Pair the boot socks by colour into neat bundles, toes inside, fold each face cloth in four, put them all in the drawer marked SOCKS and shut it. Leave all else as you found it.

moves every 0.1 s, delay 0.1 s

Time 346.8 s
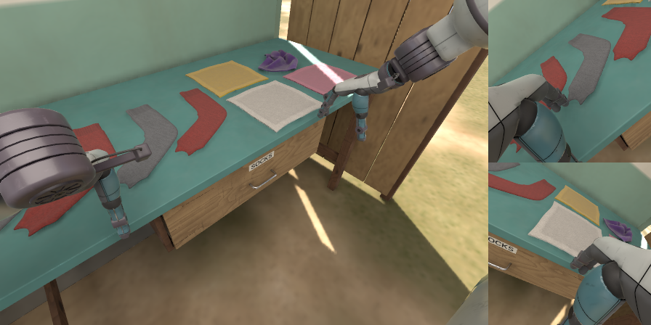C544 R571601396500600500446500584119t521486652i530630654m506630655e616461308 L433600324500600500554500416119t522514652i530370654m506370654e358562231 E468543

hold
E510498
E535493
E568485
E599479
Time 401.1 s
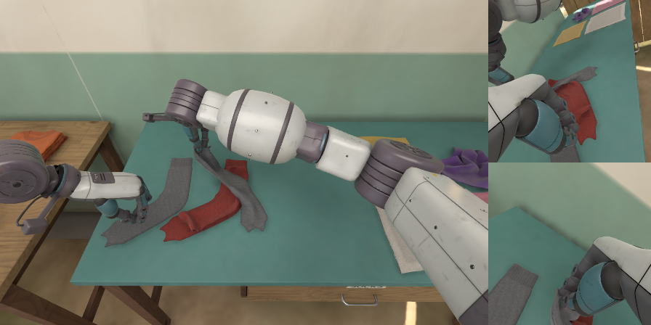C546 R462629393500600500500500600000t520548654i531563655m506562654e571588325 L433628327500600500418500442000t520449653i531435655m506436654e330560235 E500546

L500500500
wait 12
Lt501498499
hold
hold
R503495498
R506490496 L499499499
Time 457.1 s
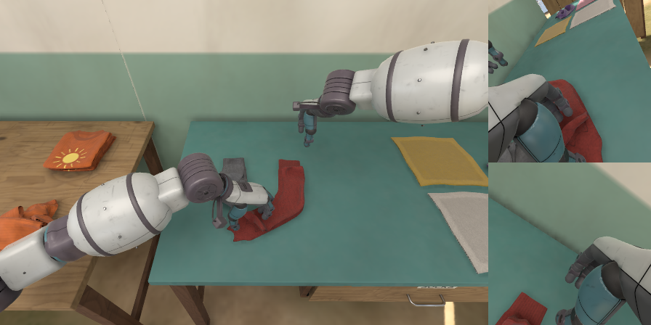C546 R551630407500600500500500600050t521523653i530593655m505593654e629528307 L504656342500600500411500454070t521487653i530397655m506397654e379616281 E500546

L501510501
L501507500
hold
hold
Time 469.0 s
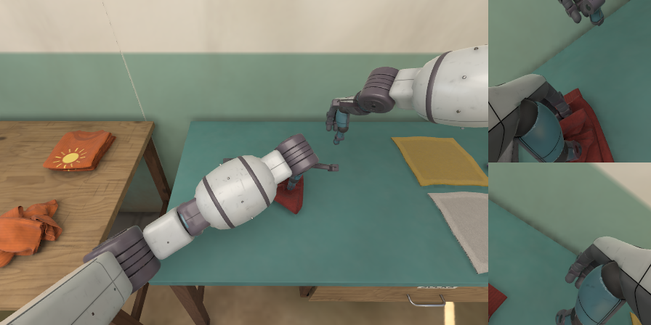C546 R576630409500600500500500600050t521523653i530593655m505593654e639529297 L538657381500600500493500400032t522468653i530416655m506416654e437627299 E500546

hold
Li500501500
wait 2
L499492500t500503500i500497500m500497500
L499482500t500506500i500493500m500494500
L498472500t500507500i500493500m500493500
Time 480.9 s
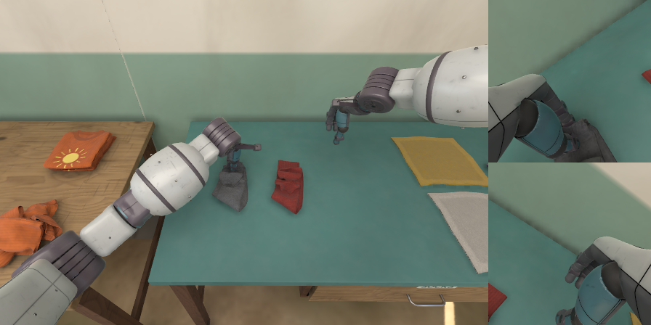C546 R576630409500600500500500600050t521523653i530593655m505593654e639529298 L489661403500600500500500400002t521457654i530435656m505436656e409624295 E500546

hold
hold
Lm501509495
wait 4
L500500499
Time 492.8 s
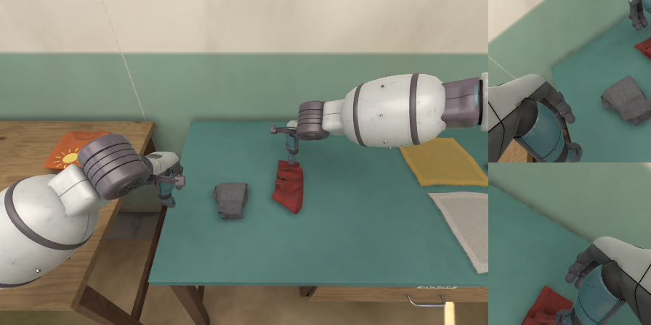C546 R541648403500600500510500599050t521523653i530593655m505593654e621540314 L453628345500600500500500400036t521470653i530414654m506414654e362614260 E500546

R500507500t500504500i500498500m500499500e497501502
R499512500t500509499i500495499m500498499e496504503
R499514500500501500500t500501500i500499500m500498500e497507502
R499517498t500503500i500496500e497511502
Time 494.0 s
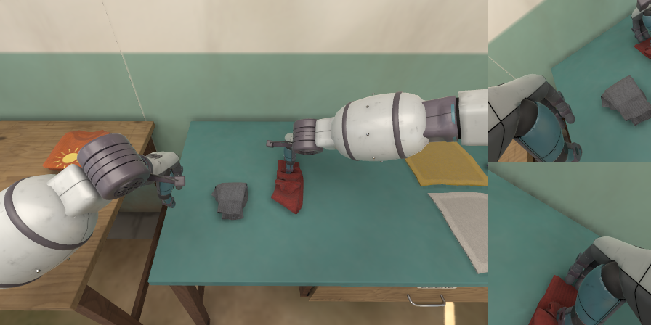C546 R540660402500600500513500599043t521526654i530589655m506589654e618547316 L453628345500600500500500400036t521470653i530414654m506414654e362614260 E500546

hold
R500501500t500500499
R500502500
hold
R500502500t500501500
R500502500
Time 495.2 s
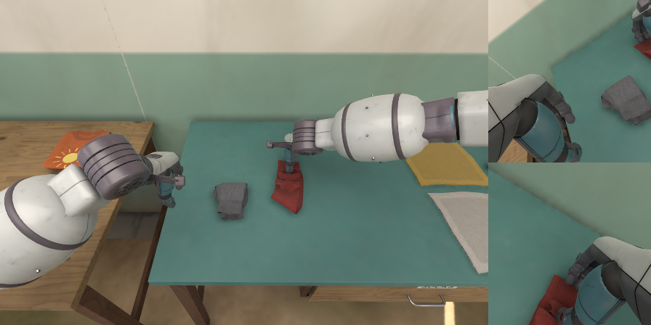C546 R540661402500600500513500599042t521527653i530589655m506589654e618547316 L453628345500600500500500400036t521470653i530414654m506414654e362614260 E500546

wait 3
R500503500t500504500i500496500m500497500
R500503499t500506500i500495500m500495500
Ri500495500
R501503499t500506500i500495500m500495500
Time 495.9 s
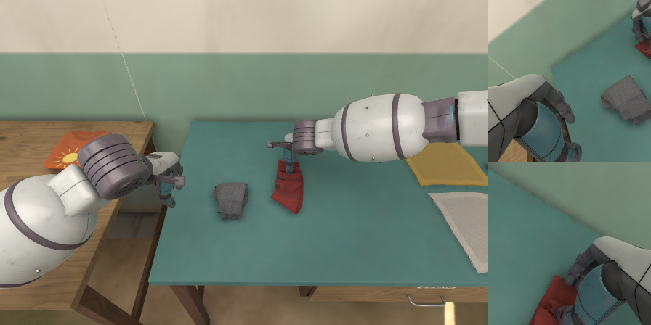C546 R540661402500600500513500599036t521530654i530586655m506586654e618547316 L453628345500600500500500400036t521470653i530414654m506414654e362614260 E500546

R501503498t500506500i500495500m500495500
R500503498i500495500m500495500
R500503499t500506499i500495500m500495500
R500503499t500506499i500495500m500495500
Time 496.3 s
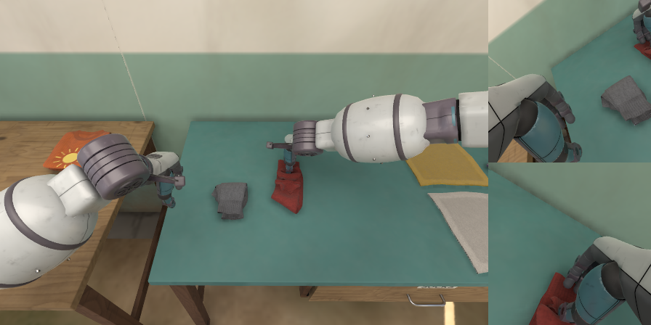C546 R540661401500600500513500599025t521535654i530580655m506580654e618547316 L453628345500600500500500400036t521470653i530414654m506414654e362614260 E500546

R501503499i500495500m500495500
R501503498t500504500i500495500m500495500
R500503498t500503500i500494500m500495500
R500502498t500503500i500494500m500495500
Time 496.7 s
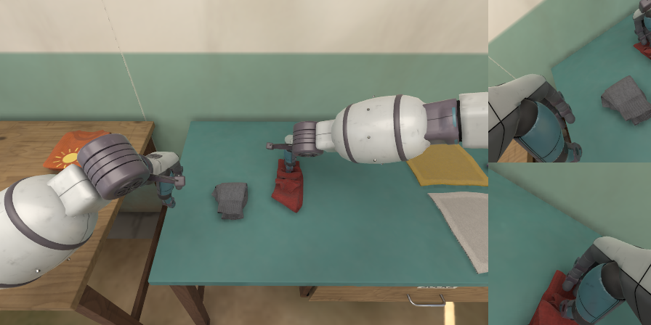C546 R540661400500600500513500599013t521540653i530574655m506574654e619547316 L453628345500600500500500400036t521470653i530414654m506414654e362614260 E500546

R500502498t500503500i500494500m500495500
R500503498t500504500i500494500m500495500
R500503498i500494500m500495500
Rt500504500i500493499m500495500
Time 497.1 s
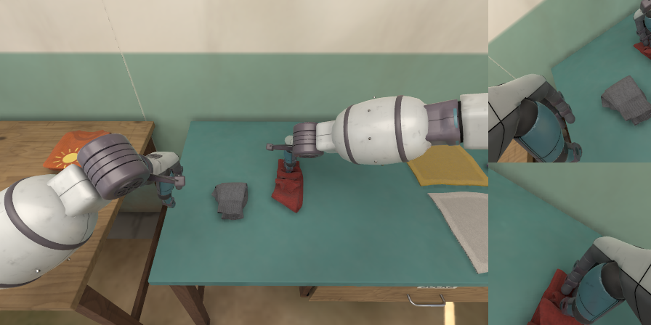C546 R540661399500600500513500599003t521544653i530567655m506568655e619548315 L453628345500600500500500400036t521470653i530414654m506414654e362614260 E500546

R500503499t500504500m500495500
Rt500504500m500495499
Rt500505500m500496499
Rt500503500
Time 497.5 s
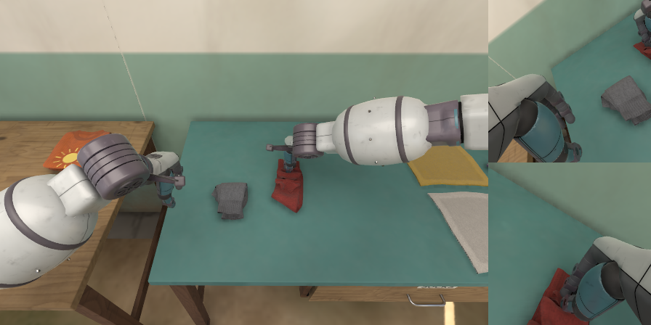C546 R540661399500600500513500599000t522546653i530562655m505563655e619548315 L453628345500600500500500400036t521470653i530414654m506414654e362614260 E500546

Rt500508497i500495498m501496498
Rt501515495i499490496m501493497
Rt502520493i499486495m501492496
hold
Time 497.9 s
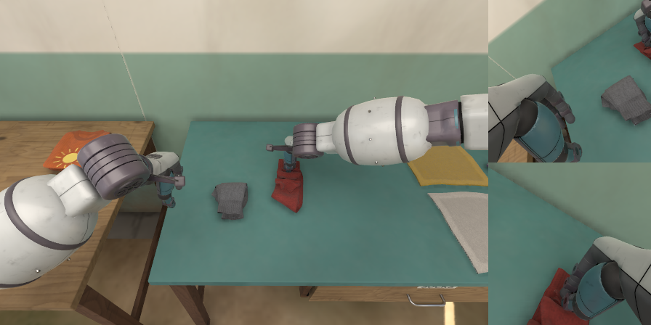C546 R540661399500600500513500599000t521548653i530561654m506562655e619548315 L453628345500600500500500400036t521470653i530414654m506414654e362614260 E500546

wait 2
Rm501493497
Rt502516494i499492496m500496497
R500502501499500500500t501501498i500507501m500509500
R501500502t500483501i501524502m499526502
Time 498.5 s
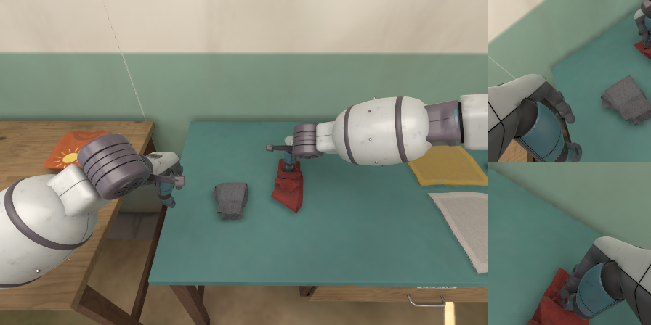C546 R539661399500600500513500599000t521549653i530561654m506563654e619548315 L453628345500600500500500400036t521470653i530414654m506414654e362614260 E500546

R501499503498499500500t501478501i501526501m500521500
R500499503t501476501i500521500m500520499
R499499502499500501500t501482499i499511499m500509499
R500499502499500501500t500494500
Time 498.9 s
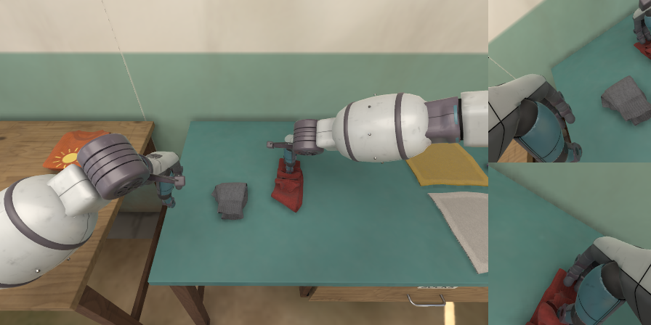C546 R540660400499600497513503599043t522525653i530587655m505589654e619547315 L453628345500600500500500400036t521470653i530414654m506414654e362614259 E500546

R501498503498500500500t500501500
R501499503
R500500503499500500500t500503500
R500501502498500500500
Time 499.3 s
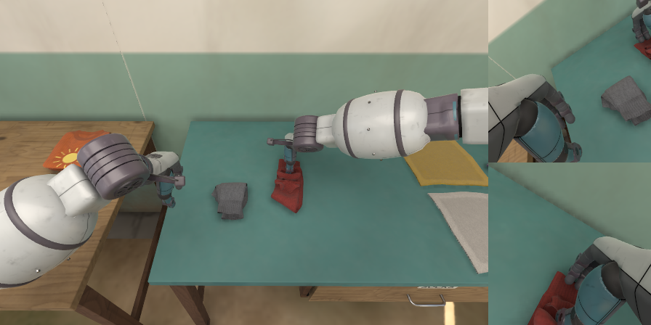C546 R540660401499600495513505599045t522525653i530589655m505590655e618546316 L453628345500600500500500400036t521470653i530414654m506414654e362614260 E500546

R501500503
R501500504499500500500
R501501504499500501500
R500501503498500501500t499501500
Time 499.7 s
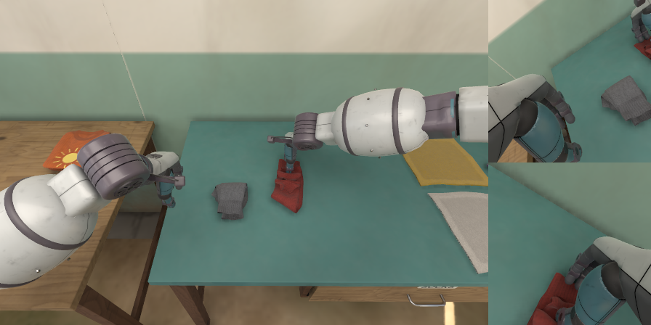C546 R540660402499600493513507599044t522526653i530589655m505590655e617546317 L453628345500600500500500400036t521470653i530414654m506414654e362614260 E500546

R501501503
R500500503499500500500
hold
R500500501
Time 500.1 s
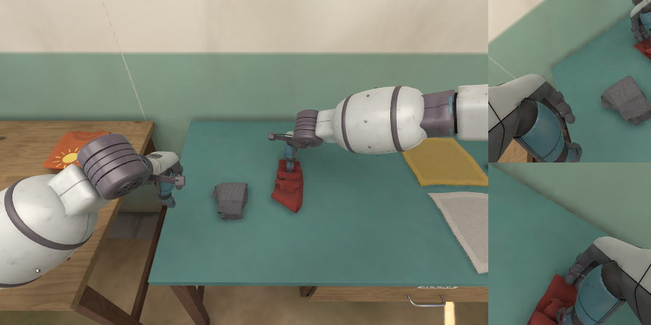C546 R540660403498600491513509599043t521526653i530589655m505590655e617546317 L453628345500600500500500400036t521470653i530414654m506414654e362614260 E500546

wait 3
R500501500
R500503500
R500504499
R500504499
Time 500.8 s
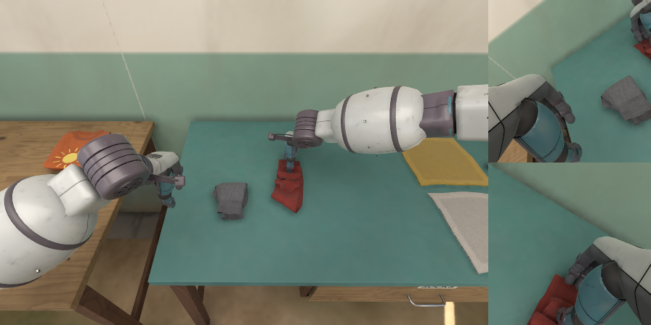C546 R540661403498600491513509599043t521526653i530589655m505590655e616547317 L453628345500600500500500400036t521470653i530414654m506414654e362614260 E500546

R500504499
Rm501500500
hold
R500504500
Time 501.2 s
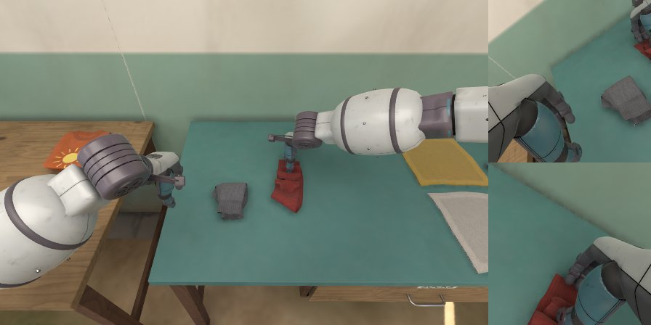C546 R540661404499600492513508599043t521526653i530589654m506589654e616547317 L453628345500600500500500400036t521470653i530414654m506414654e362614260 E500546

hold
R500504499
Ri501501500
hold
Rm499501500
Rt500499500i500501501
Ri500502501
Rm500501501
Rt501500500
Rt500504500i500497500m500497500
R500504498t500505500i500495500m500495500
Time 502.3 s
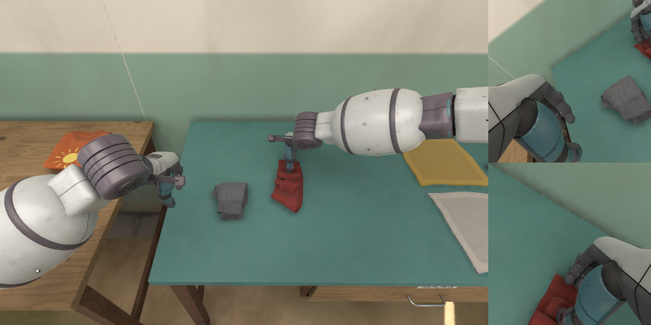C546 R540661404499600492513508599043t521526653i530589655m506589654e617547317 L453628345500600500500500400036t521470653i530414654m506414654e362614260 E500546

R500504497t500505500i500495500m500495500
R500504496t500505500i500495500m500495500
R500503496t500504500i500495500m500495500
R500503496t500504500i500495500m500495500
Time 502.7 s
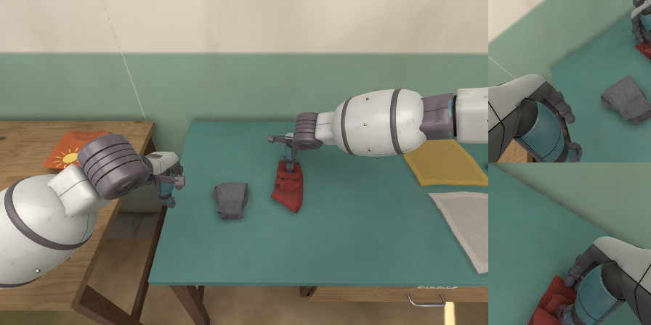C546 R540661403498600492513508599032t521531653i530584655m506583654e617547317 L453628345500600500500500400036t521470653i530414654m506414654e362614260 E500546

R500503497t500504500i500495500m500495500
R500503497t500504500i500495500m500495500
R500503497t500505500i500495500m500495500
R500503496t500505500i500495500m500495500
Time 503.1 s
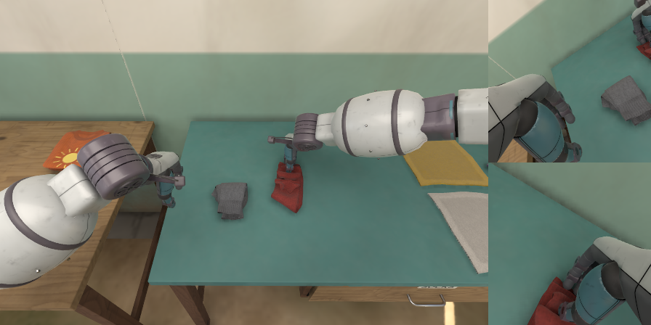C546 R540661401498600492513508599020t522536653i530577655m506576654e618547316 L453628345500600500500500400036t521470653i530414654m506414654e362614260 E500546

R500503496t500505500i500495500m500495500
R500503497t500505500i500495500m500495500
R500503497t500505500i500495500m500495500
R500503497t500506500i500495500m500495500
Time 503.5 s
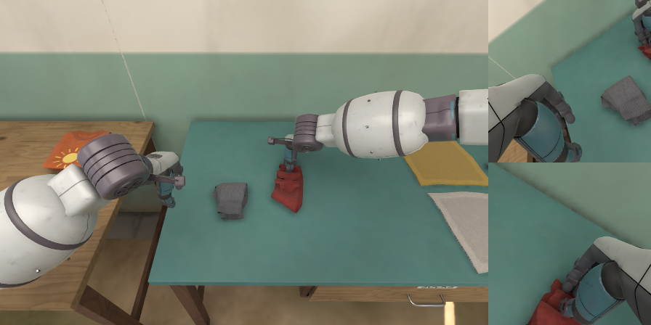C546 R540661400498600492513508599011t521541654i530572655m506571654e618547316 L453628345500600500500500400036t521470653i530414654m506414654e362614260 E500546

R500503497t500506500i500494500m500495500
R500503497t500507500i500494500m500495500
R501503497t500507499i500493499m500494499
R501504498t500504499i500493499m500494500
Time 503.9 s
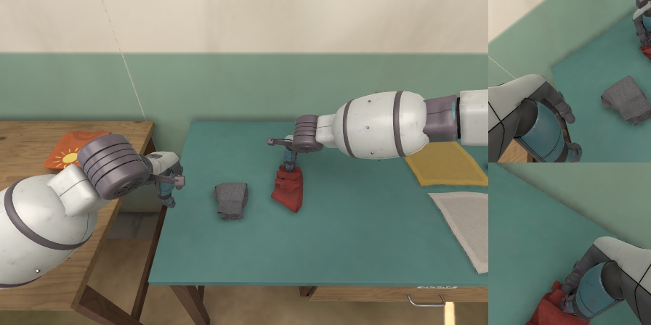C546 R540661399498600492513508599002t521545654i530567656m506567655e618547316 L453628345500600500500500400036t521470653i530414654m506414654e362614260 E500546

Rt501508498m500497499
Rt501515495i499490496m501496497
Rt502523493i499486495m501493496
Rt502525491i499485493
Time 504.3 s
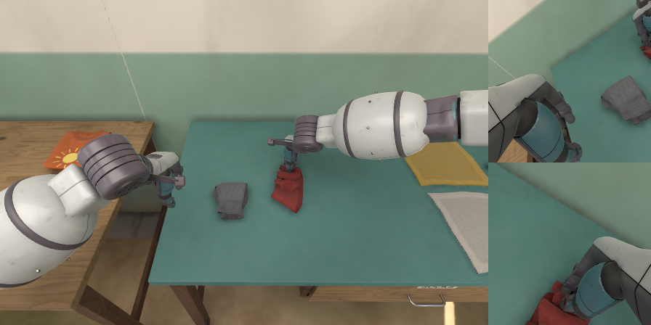C546 R540661399498600492513509599000t521546654i530565656m506565655e618547316 L453628345500600500500500400036t521470653i530414654m506414654e362614260 E500546

Ri499484494
hold
Rt503523492
hold
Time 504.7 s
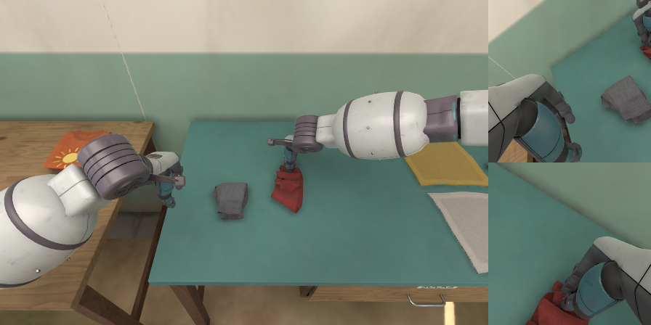C546 R540661399498600492513509599000t520547654i529565656m506564655e618547316 L453628345500600500500500400036t521470653i530414654m506414654e362614260 E500546

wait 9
R501501499
R501497499
R501491498
R500486497
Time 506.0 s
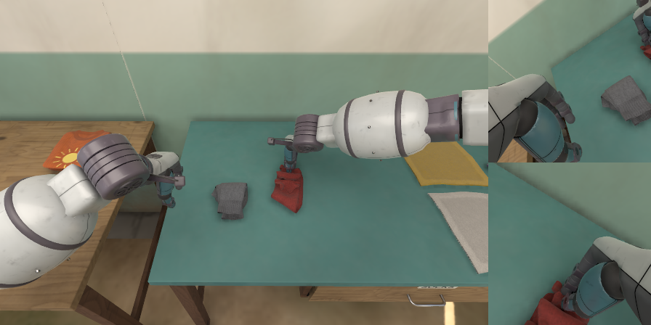C546 R540660399498600491513509599000t520547654i529565656m506564655e619547315 L453628345500600500500500400036t521470653i530414654m506414654e362614259 E500546

R499484496
R499485495e503488498
R499486494499500499500
R500486495
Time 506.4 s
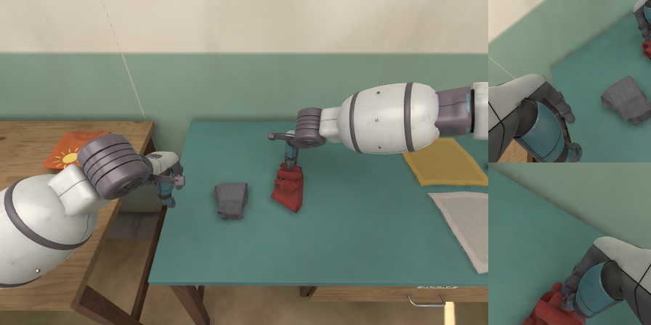C546 R539653397499600491513509599000t520547654i529565656m506564655e621542314 L453628345500600500500500400036t521470653i530414654m506414654e361614260 E500546

R499488493
R499488492
R499488491
R498488489
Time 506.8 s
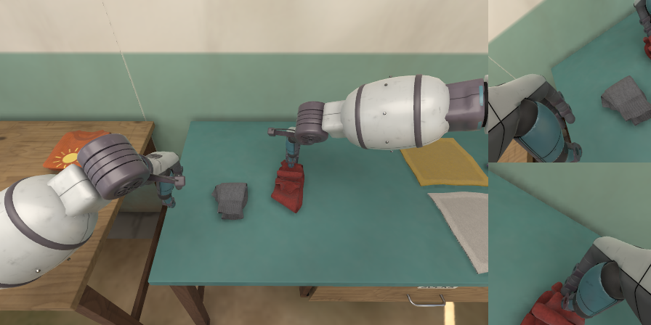C546 R539648394499600491513509599000t520547654i529565656m506564655e622540313 L453628345500600500500500400036t521470653i530414654m506414654e361614259 E500546

R498489487
R498490486500501500500e505492496
R498491486
R497492486
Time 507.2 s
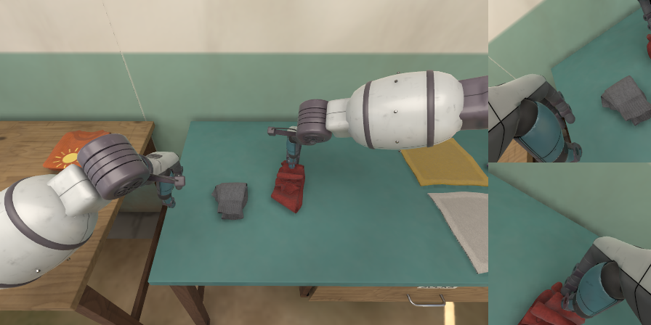C546 R538643388499600492514508599000t520547654i529565656m506564655e626537310 L453628345500600500500500400036t521470653i530414654m506414654e361614260 E500546

R498495485499501500500
R498497485
R498500485
R497502484e502498498
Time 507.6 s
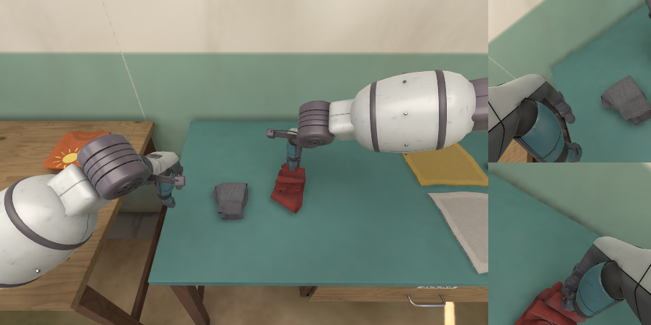C546 R537641381499600491515509599000t520547654i529565656m506564655e628536309 L453628345500600500500500400036t521470653i530414654m506414654e361614260 E500546

R498503484
R498503484500501500500
R498505484
R497505484499501500500
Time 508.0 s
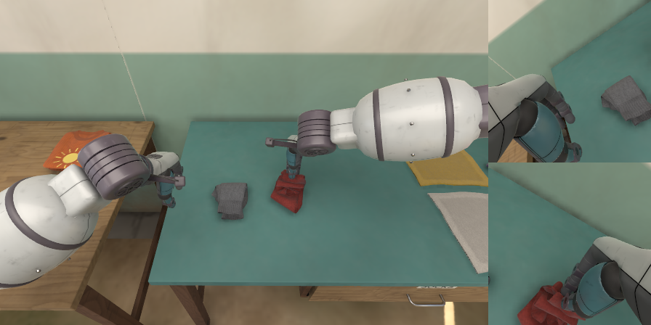C546 R536643374499600491516509598000t520547654i529565656m506564655e629537308 L453628345500600500500500400036t521470653i530414654m506414654e362614260 E500546

R498505485
R498506486e500501500
R498507488
R498509490500501500500
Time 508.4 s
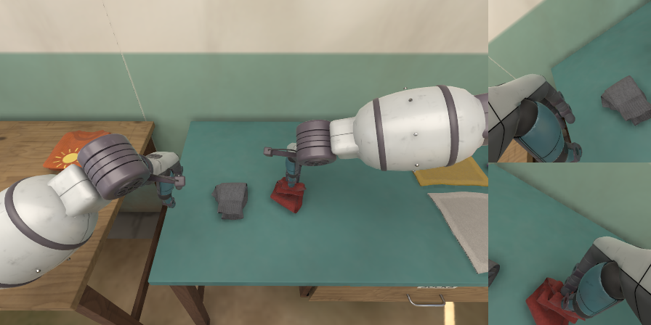C546 R535645368499600491516509598000t520547654i529565656m506564655e630538307 L453628345500600500500500400036t521470653i530414654m506414654e361614260 E500546

R498511491
R499513491
R499513492
R499512494
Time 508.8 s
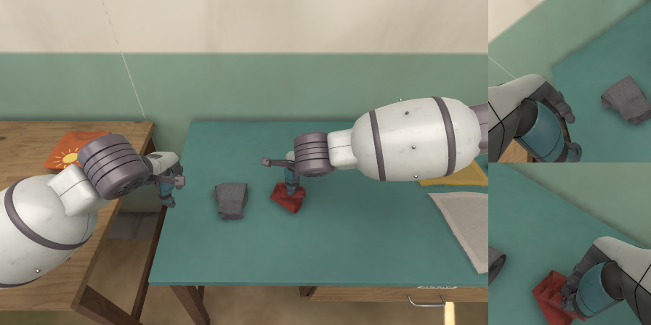C546 R535650365499600491517509598000t520547654i529565656m506564655e630542307 L453628345500600500500500400036t521470653i530414654m506414654e361614260 E500546

R499509496
R499507497
hold
hold
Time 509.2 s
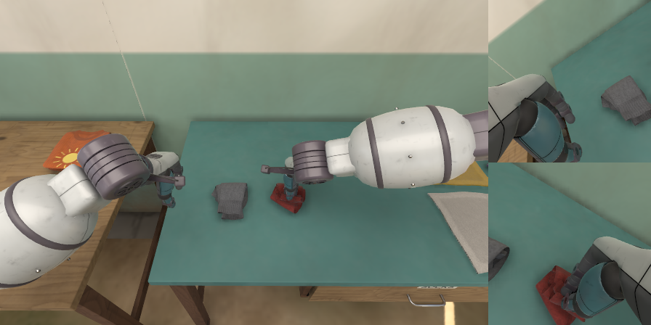C546 R534653363499600491517509598000t520547654i529565656m506564655e629544308 L453628345500600500500500400036t521470653i530414654m506414654e362614260 E500546

hold
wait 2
R500500499t503520493i500487495m500496497e499497501
R500500497t502505497i501501499m500507499
R499501497t501489499i501515499m500518500
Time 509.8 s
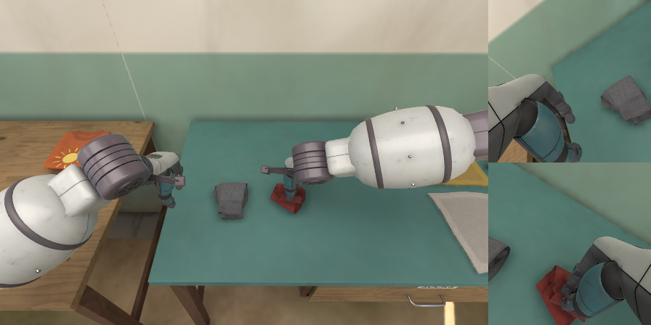C546 R534653363499600491517509598000t521547654i530566656m506565654e629543308 L453628345500600500500500400036t521470653i530414654m506414654e362614260 E500546

R499501496t501483500i500520499m500514500
R499501497t500480500i500520499m500516501
R500501497t500490500i500515499m500509500
R500501497t500497500i500509499m500506500
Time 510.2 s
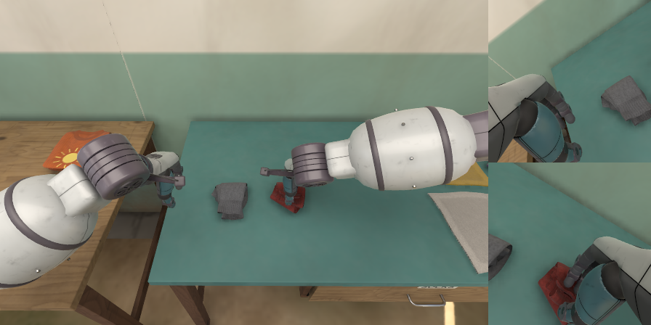C546 R534653361499600491517509598036t521529653i530587654m506584654e629543308 L453628345500600500500500400036t521470653i530414654m506414654e362614260 E500546

R499500497
R499500497t500501500
R499500497i500500501
R499501497i500499501
